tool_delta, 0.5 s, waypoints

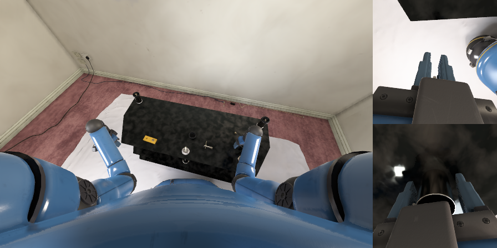R 394 856 334, 0 100 0, 100 0 1, 70. L -450 755 311, 0 100 0, 88 0 -47, 16. Base. Head 0 58. Camera 1318, 0 85 52, 100 0 0

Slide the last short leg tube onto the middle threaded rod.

R500500499500501499472 L500500500 B500500500 E505500
